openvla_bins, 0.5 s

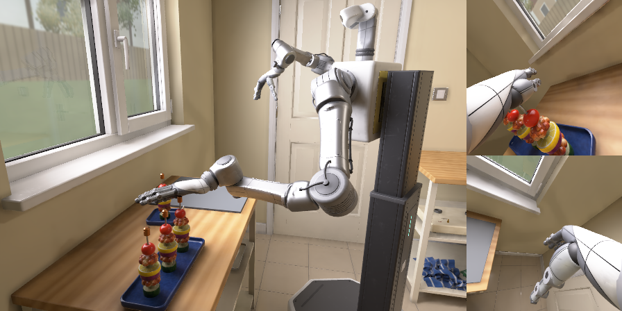R 165 -298 1541, 1 97 26, -73 -17 67, 104, tips 9 -10 133, 25 112 135, 7 113 135, -11 113 131. L -196 187 931, -42 90 4, 80 36 47, 39, tips 30 -105 101, 29 -154 105, 5 -166 110, -19 -157 105. Base. Camera 536, -1 -97 -26

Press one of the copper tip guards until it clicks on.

129 128 129 128 128 128 255 128 128 128 128 128 128 128 128 128 128 128 128 130 143 131 128 128 128 96 128 128 128 128 128 128 128 128 128 128 128 128 128 128 128
